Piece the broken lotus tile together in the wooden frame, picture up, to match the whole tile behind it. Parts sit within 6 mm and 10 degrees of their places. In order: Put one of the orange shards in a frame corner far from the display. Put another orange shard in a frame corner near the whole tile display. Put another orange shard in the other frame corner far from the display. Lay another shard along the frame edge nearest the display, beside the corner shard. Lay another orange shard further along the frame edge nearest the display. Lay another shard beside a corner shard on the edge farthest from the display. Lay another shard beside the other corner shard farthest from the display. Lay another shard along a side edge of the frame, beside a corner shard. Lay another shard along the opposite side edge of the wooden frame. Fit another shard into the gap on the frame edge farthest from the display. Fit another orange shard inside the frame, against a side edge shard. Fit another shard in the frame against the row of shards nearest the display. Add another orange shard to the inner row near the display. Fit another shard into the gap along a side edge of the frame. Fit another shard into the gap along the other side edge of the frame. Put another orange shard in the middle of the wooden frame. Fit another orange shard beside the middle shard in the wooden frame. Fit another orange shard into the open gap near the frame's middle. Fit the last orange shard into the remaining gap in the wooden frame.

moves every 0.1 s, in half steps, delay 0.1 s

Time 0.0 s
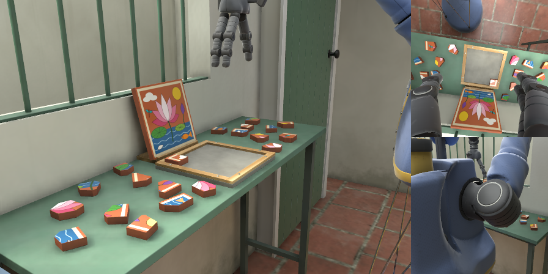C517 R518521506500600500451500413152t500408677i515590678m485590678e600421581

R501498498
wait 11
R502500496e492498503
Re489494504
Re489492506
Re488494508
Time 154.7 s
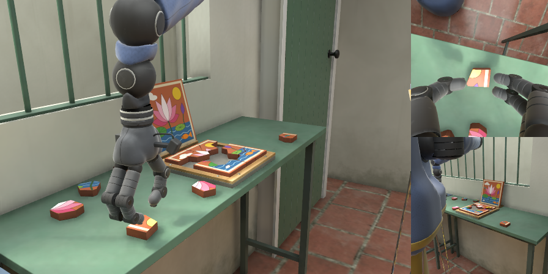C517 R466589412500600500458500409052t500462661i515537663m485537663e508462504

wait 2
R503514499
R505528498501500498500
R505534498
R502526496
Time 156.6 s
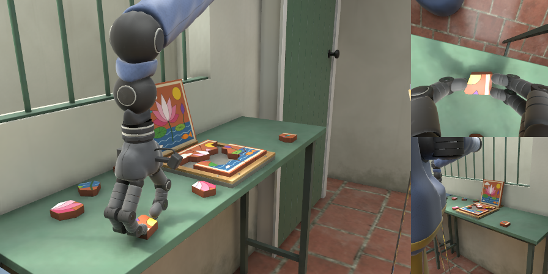C517 R466596412501600500458500409044t500465660i515531660m485532660e508467503

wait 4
R503496499
R503494499
R501490498
R502488496499500502500
R505480504499494502500
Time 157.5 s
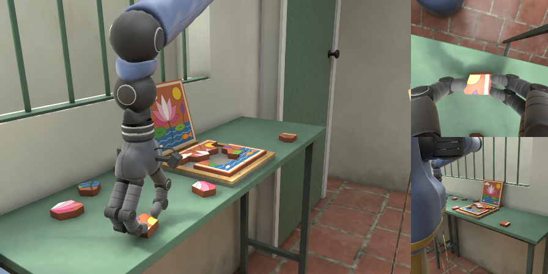C517 R466595412501600500458500409043t500465660i515530660m485531660e508466503

R511468520499484502500
R518458543500470500500e505460544
R525458566500454500500e508452561
R531462588502438501500e513446578
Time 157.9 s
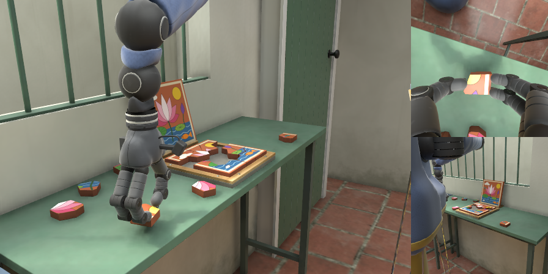C517 R468590417500600499468499405043t500465660i515530660m485531660e508461509

R537474604502426501500e518452591
R540482612501418498500e523456596
R542490617501414498500e528462600
R541496619503414499500e531466597
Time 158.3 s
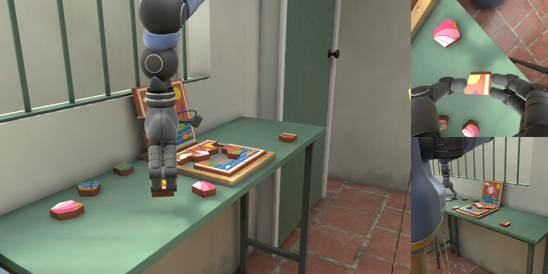C517 R475584437499600499519499402043t500465660i515530660m485531660e512450528

R543498615502416501500e534468590
R542498617502416501500e539466590
R541496615503416499500e541468589
R540498616503416499500e545474590
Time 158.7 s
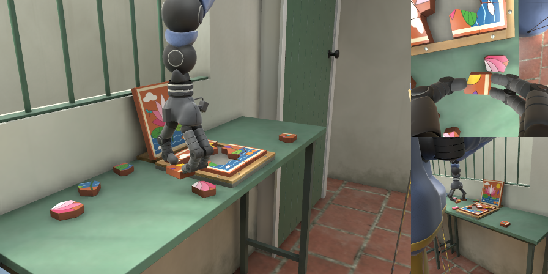C517 R484584462499600499573500431043t500465660i515530660m485531660e520441548

R542498617503414499500e550476590
R542498617501414498500e555474588
R542496617502414501500e558476585
R541496615502416501500e561480584
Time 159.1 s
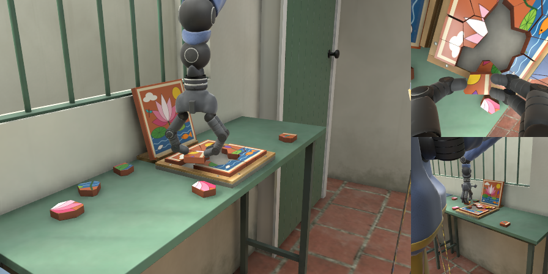C517 R492584487500600499599500486043t500465660i515530660m485531660e531435567

R542496613502418501500e563486581
R538498607503420499500e565504586
R536496601503424499500e571540600
R533498593502430501500e579566608
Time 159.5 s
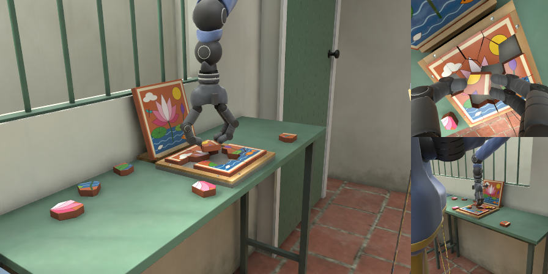C517 R500584511500600499590500545043t500465660i515530660m485531660e545432586

R529502581502440501500e574572594
R523504561502456501500e555562564
R514504537503472499500e536546542
R507502518502484501500e519532522
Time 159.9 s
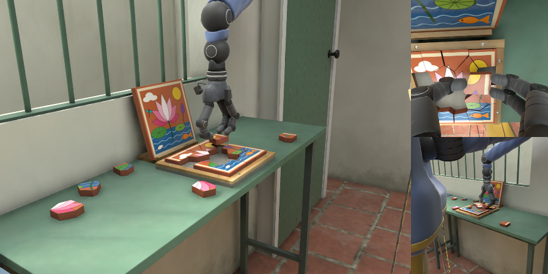C517 R507585528500600499562500578043t500465660i515530660m485531660e560445605

Re507512508
hold
hold
hold
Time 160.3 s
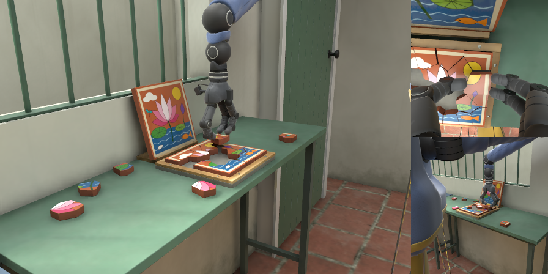C517 R507586531500600500557500582043t500465660i515530660m485531660e563448608

R503498499
hold
hold
hold
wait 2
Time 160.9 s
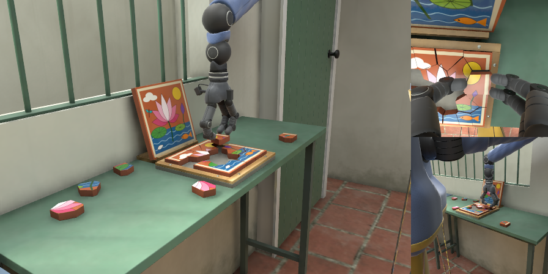C517 R507586531500600500557500582043t500465660i515530660m485531660e563448608

R502496496
hold
hold
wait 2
R503502499501502498500e497514501
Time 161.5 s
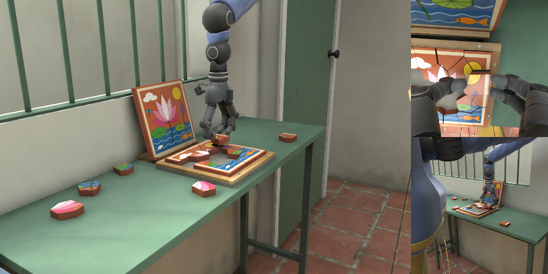C517 R507586531500600500557500582043t500465660i515530660m485531660e563448608

R503506499503504499500e496518500
R503508497503504499500e497522503
R503506497502502501500e500524504
R503504499e505524509
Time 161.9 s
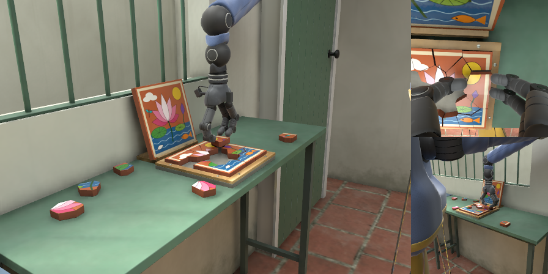C517 R507588531501600501559498581043t500465660i515530660m485531660e562451607

R503502499e507526510
R501502498e504524506
R502506496e502524505
R502506496e502524505
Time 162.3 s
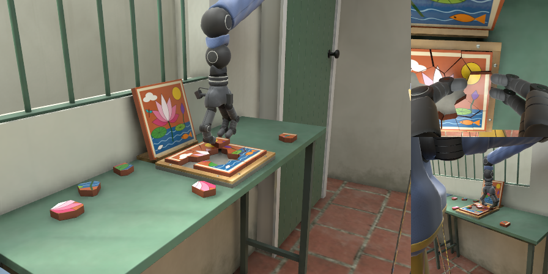C517 R507589531500600502559498581043t500465660i515530660m485531660e562455609

R501506498e504516506
R503506499e503508503
R503504499
hold
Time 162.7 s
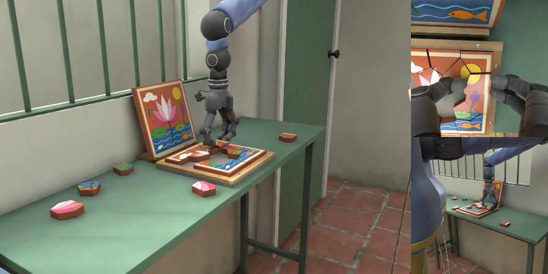C517 R508591531501600502559498581043t500465660i515530660m485531660e562458609

R500498500
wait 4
Rt500504498i500497499m500497499
R503494497t500501500i500499500m500499500
R503492497t500499501i500501500m500501500
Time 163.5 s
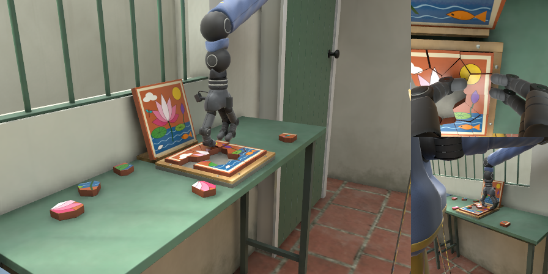C517 R507592531501600502559498581043t500465660i515530660m485531660e562458609

R503488499500502500500t500497505i500503500m500503500
R510476502498512499500t500496506i500506502m500506503
R521466507497526501500t500498503i500508506m500507506
R535468516497546501500t500498500
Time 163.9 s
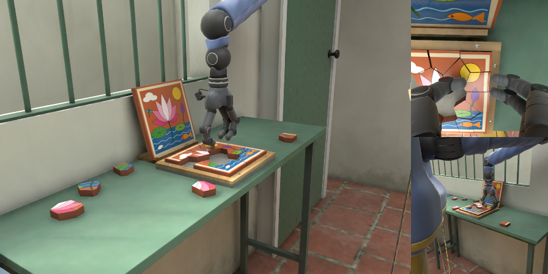C517 R508589531501600501562499579049t500462664i515533660m485533661e564458610

R547478521497564501500t500498500e552506536
R560488527498580499500t500498500e559512540
R568494530498592499500t500500499e565518540
R571498532501598498500e570522544
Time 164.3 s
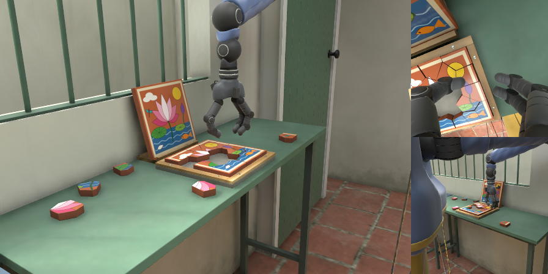C517 R517585536500600499589501546057t500460666i515539666m485539666e574458617

R573496533501600498500e570520540
R573498533501600498500e572520539
R571498532498598499500e577522534
R572498530498598499500e581524534
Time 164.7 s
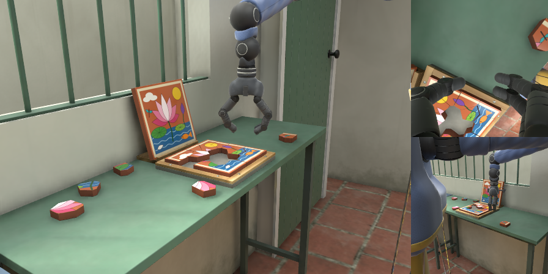C517 R532585543500600500597500476056t500460664i515539666m485539666e589462626

R571496532498598499500e585524531
R571498532499600497500
R571498532499600497500
R573498533501600498500
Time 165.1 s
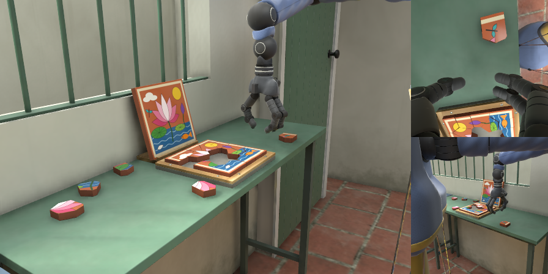C517 R546585550499600499557500418056t500460664i515539666m485539666e606467633

R571498532501598498500
R568500530500594500500
R565504527500588500500
R556510523498574499500
